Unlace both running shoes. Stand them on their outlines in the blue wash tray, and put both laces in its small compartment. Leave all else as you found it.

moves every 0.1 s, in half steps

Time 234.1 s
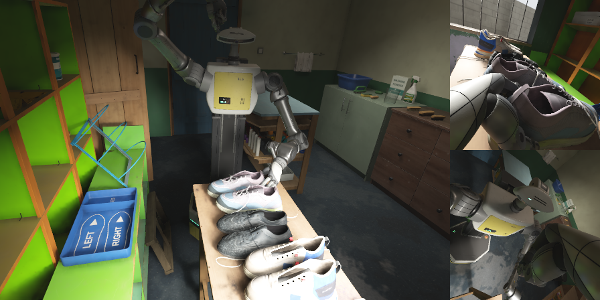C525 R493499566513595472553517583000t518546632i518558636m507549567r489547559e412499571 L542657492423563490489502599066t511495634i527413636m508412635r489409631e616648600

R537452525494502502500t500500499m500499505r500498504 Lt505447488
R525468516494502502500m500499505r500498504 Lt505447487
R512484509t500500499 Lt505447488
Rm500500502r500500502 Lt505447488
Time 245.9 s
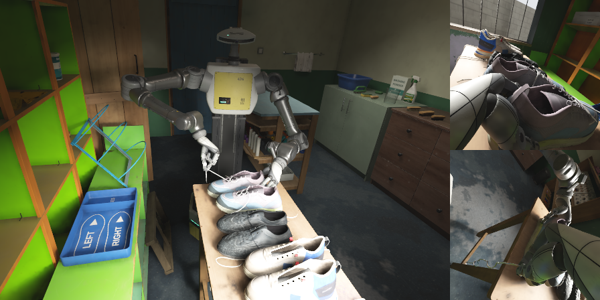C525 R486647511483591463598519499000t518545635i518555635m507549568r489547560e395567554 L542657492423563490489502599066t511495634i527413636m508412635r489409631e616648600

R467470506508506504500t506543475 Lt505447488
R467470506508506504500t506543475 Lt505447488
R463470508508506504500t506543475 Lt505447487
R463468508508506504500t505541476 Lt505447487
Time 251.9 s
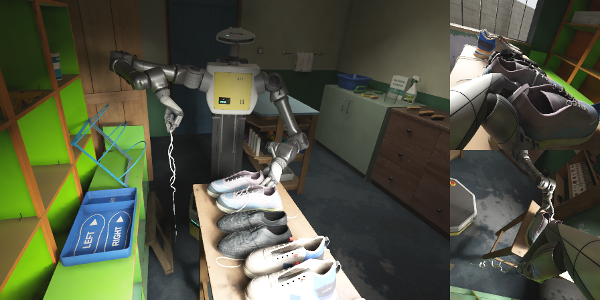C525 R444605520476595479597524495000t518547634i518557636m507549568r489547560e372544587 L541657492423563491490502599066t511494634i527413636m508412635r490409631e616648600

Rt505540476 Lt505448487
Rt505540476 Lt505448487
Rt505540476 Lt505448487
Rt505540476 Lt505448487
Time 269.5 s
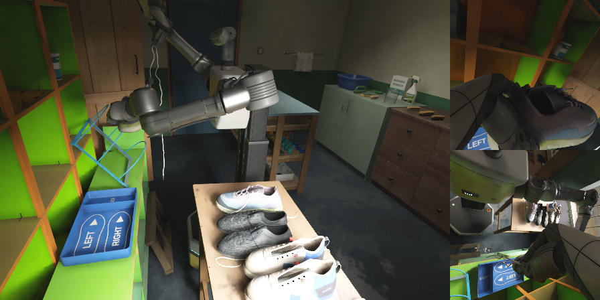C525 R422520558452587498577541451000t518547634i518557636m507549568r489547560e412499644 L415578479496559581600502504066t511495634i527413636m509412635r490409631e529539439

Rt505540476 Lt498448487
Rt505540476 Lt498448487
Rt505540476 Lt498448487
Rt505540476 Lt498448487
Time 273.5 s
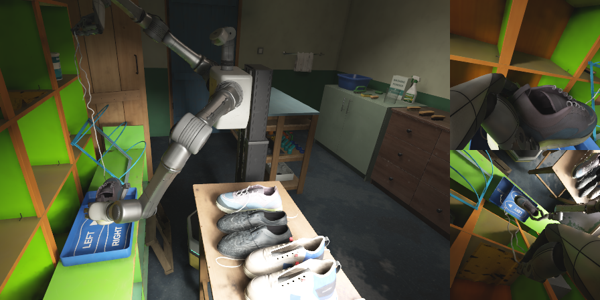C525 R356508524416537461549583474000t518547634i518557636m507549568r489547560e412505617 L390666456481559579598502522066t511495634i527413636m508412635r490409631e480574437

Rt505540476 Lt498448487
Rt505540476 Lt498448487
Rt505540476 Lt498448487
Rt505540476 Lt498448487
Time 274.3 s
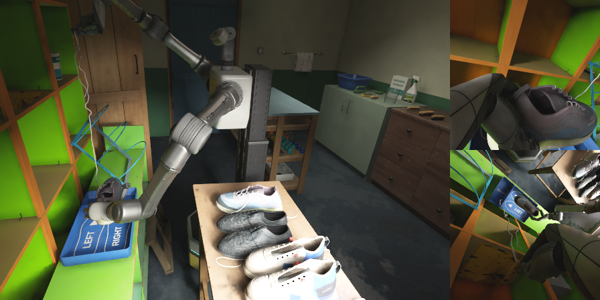C525 R356508524416537461549583474000t518547634i518557636m507549568r489547560e412505617 L390666456481559579598502522066t511495634i527413636m508412635r490409631e480574437

Rt505540476 L502504503t498448487
Rt505540476 L504520505t498448487
Rt505540476 L506540505498500501500t498448487r499506500
Rt505540476 L511558504497500502500t498448487m498518497
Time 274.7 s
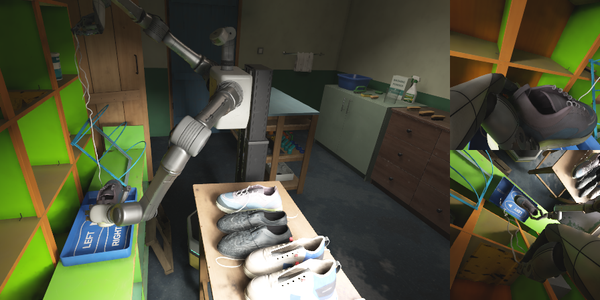C525 R356508524416537461549583474000t518547634i518557636m507549568r489547560e412505617 L390671456481559579598503521066t511495634i527413636m508412635r489409631e479578438

Rt505540476i509456472 L511568504497498502500t498448487
Rt505540476 L509574505497498502500t498448487r500506500
Rt505540476 L508572507t498448487m499518496
Rt505540476 L506564505t498448487e477562526
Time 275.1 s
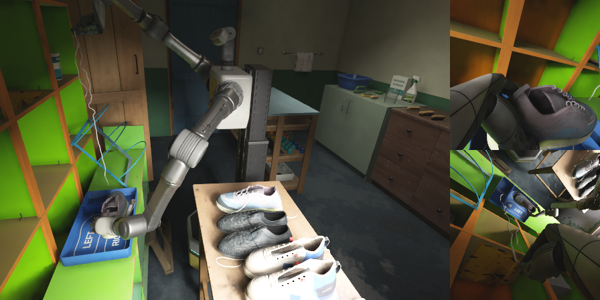C525 R356508524416537461549583474000t518548634i518557636m507549568r489547560e412505617 L391686457480560577597504522066t511495634i526413636m507412635r489409631e477590441

Rt505540476 L502556503t498448487e474558528
Rt505540476 L501554502t498448487
Rt505540476 L502550503t498448487
Rt505540476 L502540503t498448487
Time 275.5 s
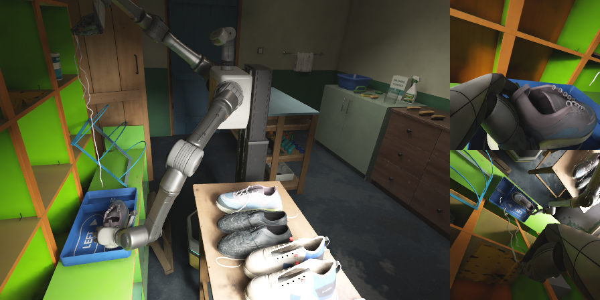C525 R355508524416537461549583474000t518548634i518557636m507549568r489547560e412505617 L392699457480560577598504522066t511495634i526413636m507412635r489409631e473602446

Rt505540476 L501526502t498448487
Rt505540476 Lt497448487
Rt505540476 Lt497448487
Rt505540476 Lt497448487
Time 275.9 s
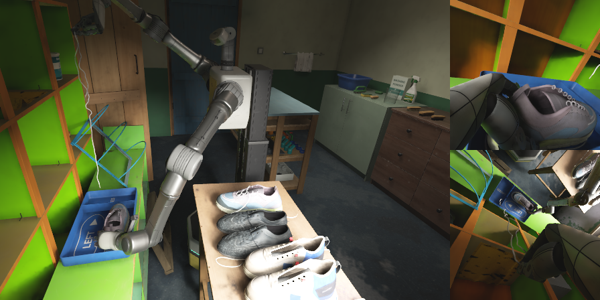C525 R356508524416537461549583474000t518548634i518557636m507549568r489547560e412505617 L392703457480560577597504522066t511495634i526413636m507412635r489409631e472606448

Rt505540476 L502494503500500500500t497448487
Rt505540476 Lt497448487
Rt505540476 Lt497448487
Rt505540476 L501498502t497448487
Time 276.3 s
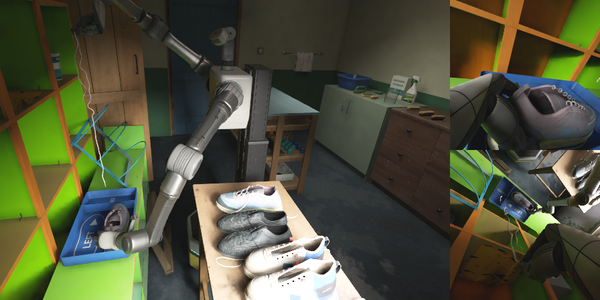C525 R356508524416537461549583474000t518548634i518557636m507549568r489547560e412505617 L392703457480561577597504522066t511495634i526413636m507412635r489409631e472606448

Rt505540476 L501502502t497448487
Rt505540476 L502506503t497448487
Rt505540476 L502508503t497448487
Rt505540476 L501508502t497448487
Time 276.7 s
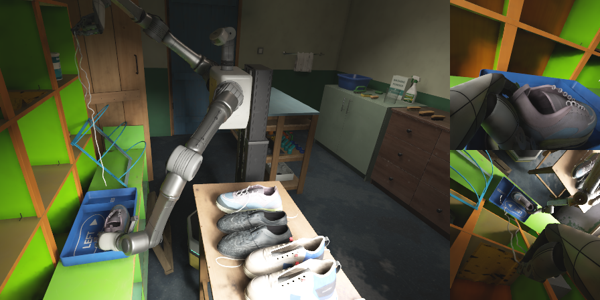C525 R356508524416537461549583474000t518548634i518557636m507549568r489547560e412505617 L392705457480561577597504522066t511495634i526413636m507412635r489409631e472608449

Rt505540476 L502508503t496448487
Rt505540476 L502494503t496448487
Rt505540476 Lt496448487
Rt505540476 Lt496448487
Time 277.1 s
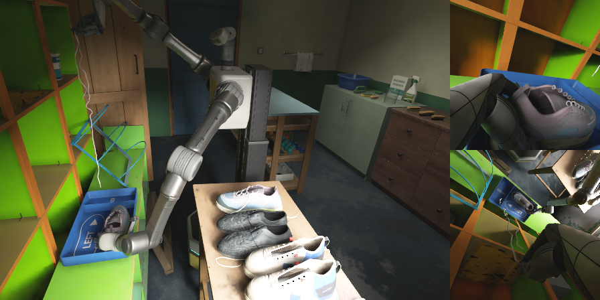C525 R356508524416537461549583474000t518548634i518557636m507549568r489547560e412505617 L392705457480561577597504522066t511495634i526413636m507412635r489409631e472608450

Rt505540476 Lt496448487
Rt505540476 Lt496448487
Rt505540476 Lt496448487
Rt505540476 Lt496448487
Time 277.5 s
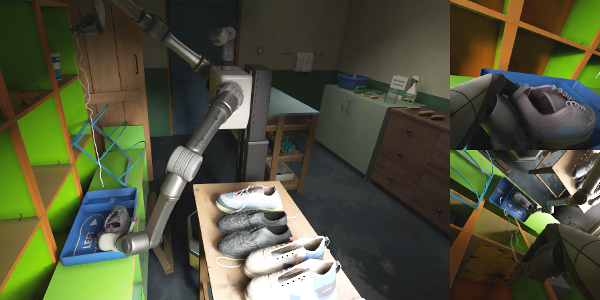C525 R356508524416537461549583474000t518548634i518557636m507549568r489547560e412505617 L392705457480561577597504522066t511495634i526413636m507412635r489409631e472608450

Rt505540476 Lt496448487
Rt505540476 Lt496448487
Rt505540476 Lt495448487
Rt505540476 Lt495448487
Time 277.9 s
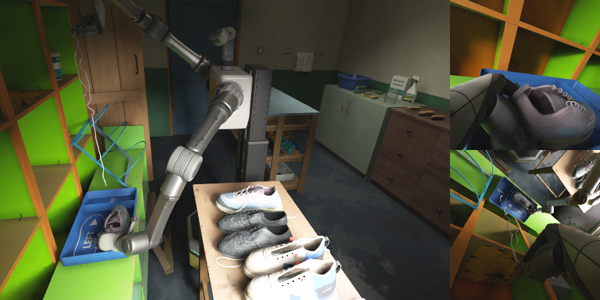C525 R356508524416537461549583474000t518548634i518557636m507549568r489547560e412505617 L392705457480561577597504522066t511495634i526413636m507412635r489409631e472608450

Rt505540476 Lt495448487
Rt505540476 Lt495448486
Rt505540476 Lt495448486
Rt505540476 Lt495448486
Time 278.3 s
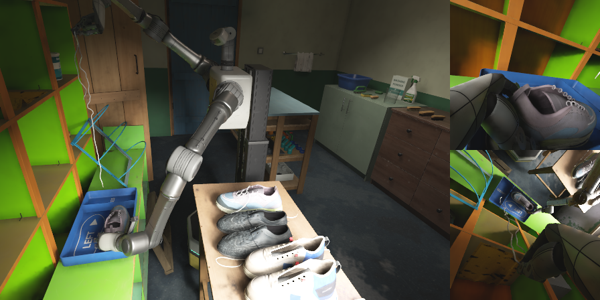C525 R356508524416537461549583474000t518548634i518557636m507549568r489547560e412505617 L392705457480561577597504522066t511495634i526413636m507412635r489409631e472608450

Rt505540476 Lt495448486
Rt505540476 Lt495448486
Rt505540476 Lt495448486
Rt505540476 Lt495448486
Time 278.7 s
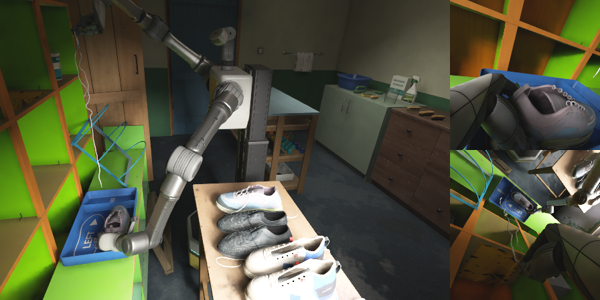C525 R356508524416537461549583474000t518548634i518557636m507549568r489547560e412505617 L392705457480561577597504522066t511494634i526413636m507412635r489409631e472608450

Rt505540476 Lt495448486m500518496
Rt505540476 Lt494448486r501506500
Rt505540476 Lt494448486
Rt505540476 Lt494448486
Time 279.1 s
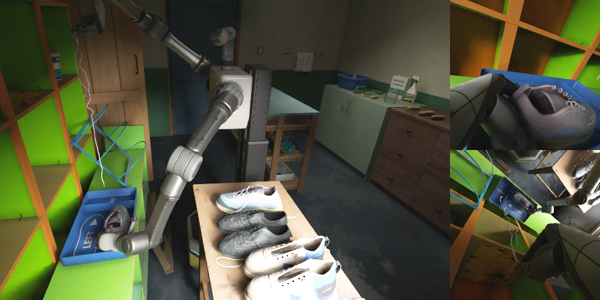C525 R356508524416537461549583474000t518548634i518557636m507549568r489547560e412505617 L392705457480561577597504522066t511494634i526413636m508412635r489409631e472608450

Rt505540476 Lt494448486i497530493
Rt505540476 Lt494448486
Rt505540476 Lt494448486
Rt505540476 Lt494448486
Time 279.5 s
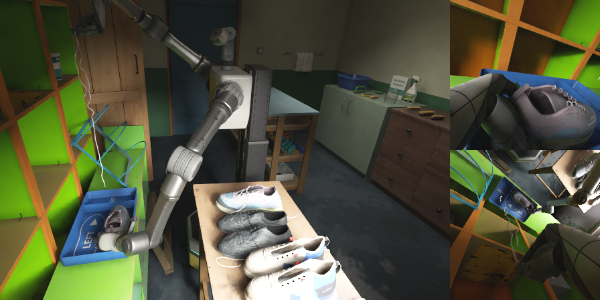C525 R356508524416537461549583474000t518548634i518557636m507549568r489547560e412505617 L392705457480561577597504522066t511494634i527413636m508412635r490409632e472608450

Rt505540476 Lt494448486
Rt505540476 Lt494448486
Rt505540476 Lt494448486
Rt505540476 Lt494448486
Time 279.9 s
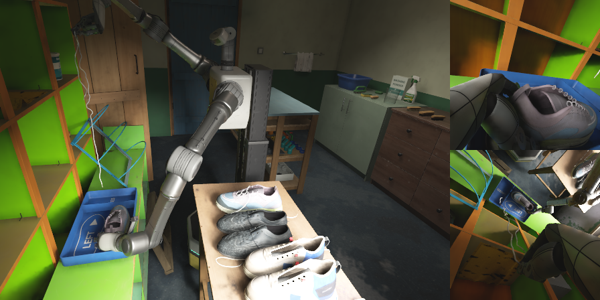C525 R356508524416537461549583474000t518548634i518557636m507549568r489547560e412505617 L392705457480561577597504522066t511494634i527413636m508412635r490409632e472608450

Rt505540476 Lt494448486
Rt505540476 Lt494448486
Rt505540476 Lt494448486
Rt505540476 Lt494448486
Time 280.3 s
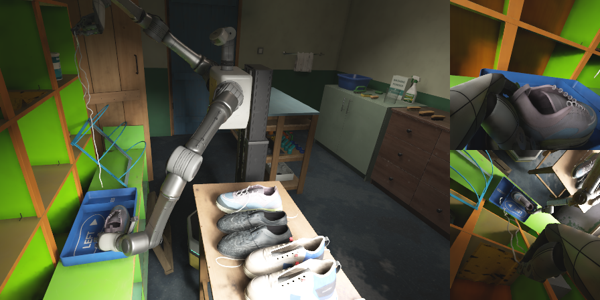C525 R356508524416537461549583474000t518548634i518557636m507549568r489547560e412505617 L392705457480561577597504522066t511494634i527413636m508412635r490409632e472608450

Rt505540476 Lt494448486
Rt505540476 Lt494448486
Rt505540476 Lt494448486
Rt505540476 Lt494448486
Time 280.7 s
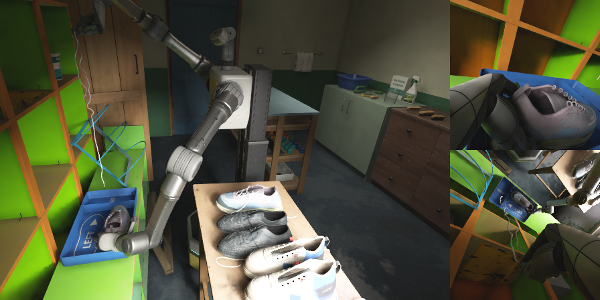C525 R356508524416537461549583474000t518548634i518557636m507549568r489547560e412505617 L392705457480561577597504522066t511494634i527413636m508412635r490409632e472608450

Rt505540476 Lt494448486
Rt505540476 Lt494448486
Rt505540476 Lt494448486
R502508503500502500500t505540476 L502496503t495472497i499515498m499509499r500503500
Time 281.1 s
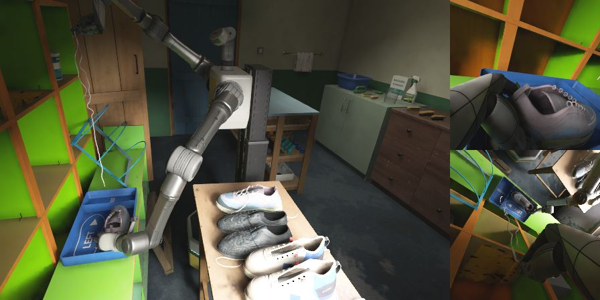C525 R356508524416537461549583474000t518548634i518557636m507549568r489547560e412505617 L392705457480561577597504522066t511494634i527413636m508412635r490409632e472608450

R502526503499506498500t505540476 Lt500499500i500501500m500501500r500501500
R501546502496512495500t505540476 Lt500501500i500499500m500499500r500499500
R500566500495516494500t505540476 L502498503500500500500
R500578500495518494500t505540476 Lt500499500i500499500m500499500r500498500
